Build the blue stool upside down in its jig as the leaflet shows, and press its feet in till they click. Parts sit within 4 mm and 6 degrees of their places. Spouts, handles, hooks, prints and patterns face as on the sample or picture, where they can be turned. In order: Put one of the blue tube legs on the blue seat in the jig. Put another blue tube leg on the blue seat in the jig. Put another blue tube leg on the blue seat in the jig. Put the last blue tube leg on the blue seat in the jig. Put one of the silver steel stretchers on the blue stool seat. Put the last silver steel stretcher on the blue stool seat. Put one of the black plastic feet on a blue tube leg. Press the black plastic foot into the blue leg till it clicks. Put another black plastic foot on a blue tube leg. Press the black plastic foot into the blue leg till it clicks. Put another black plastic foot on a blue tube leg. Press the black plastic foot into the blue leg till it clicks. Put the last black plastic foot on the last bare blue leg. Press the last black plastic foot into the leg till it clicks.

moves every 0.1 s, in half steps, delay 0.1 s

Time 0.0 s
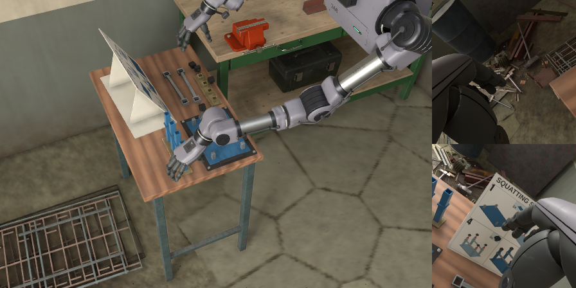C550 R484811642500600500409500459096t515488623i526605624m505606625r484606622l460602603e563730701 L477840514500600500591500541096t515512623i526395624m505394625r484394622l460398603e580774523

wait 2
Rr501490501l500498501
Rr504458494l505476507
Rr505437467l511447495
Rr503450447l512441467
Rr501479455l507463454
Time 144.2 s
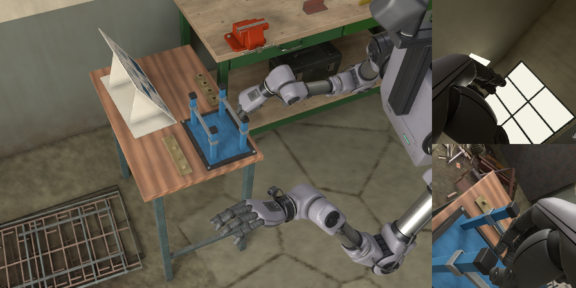C550 R532841576488595529411502455011t515534624i522563626m505556626r489540566l473537559e635808597 L509761402424543451543590511096t515512623i526395624m505394625r484394622l460398603e618816417

R497502506465508489500t500503500i499494500
R499510504479506493500i500498499m500499499
R502520502t501508498i500496499m500496498r500500498l500500499
R504528499498502498500t500501500i500499500m500499500r500499500l500500501
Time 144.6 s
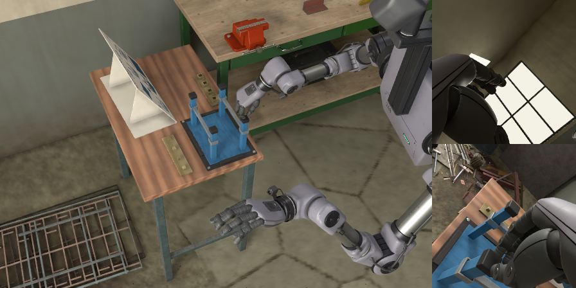C550 R532843576494599514409500459003t515538624i521558625m505555625r489540566l473537559e633800607 L509761403424543451543590511096t515512623i526395624m505394625r484394622l460398603e618816417

R508532503t500505498i500496499m500498499r500500499l500500499
R513540508501500494500t500498501i500501501m500502501r500500501l500500501
R517546508
R519546507503502492500t500501500i500504503
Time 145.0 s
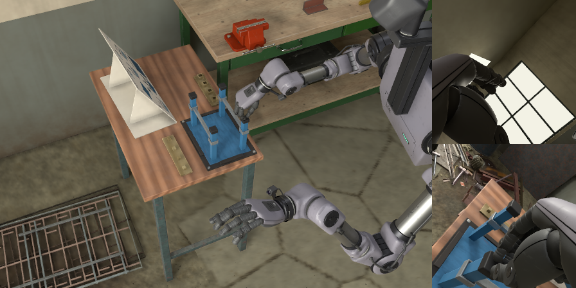C550 R531844576493599512409499459004t515534625i521552622m505555625r489540566l473537560e634801606 L508761403424543451543590511096t515512623i526395624m505394625r484394622l460398603e618816417

R523546507i501507504
Rt501504499i501508504m500502501
R523546509i501510505
R521542509t501504499i501513505m500505501
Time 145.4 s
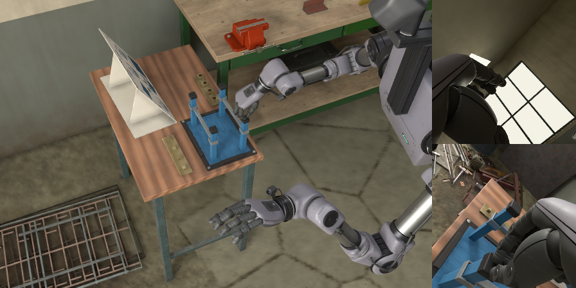C550 R531844576494599512409499459004t514534625i521551623m505555625r489540566l473537560e634801606 L508761403424543451543590512096t515512623i526395624m505394625r484394622l460398603e618816417

R511522506503500496500t501500498i502518505m500509501
R504498501504498499500t501496498i502522504m500513500
R500482498504498501500t500490499i502524503m500511499
R496470497t500488501i503526500m500509500
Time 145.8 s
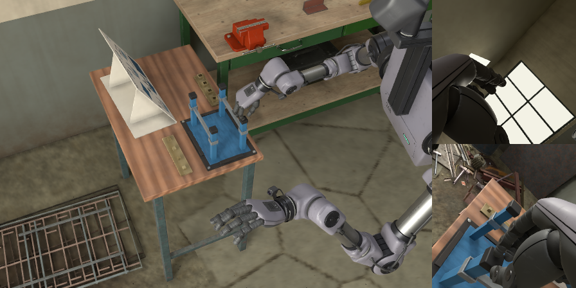C550 R532842576494599513409500459023t515531623i523570627m505568625r489540566l473537560e632800607 L509761403424543451543589511096t515512623i526395624m505394625r484394622l460398603e618816417

R494456501t500487501i501513498m500508500
R496452503t500488501i500504499m500509501
R492454503t500488500i500500499m500510500
R483454504t500489500i500503500m500510500
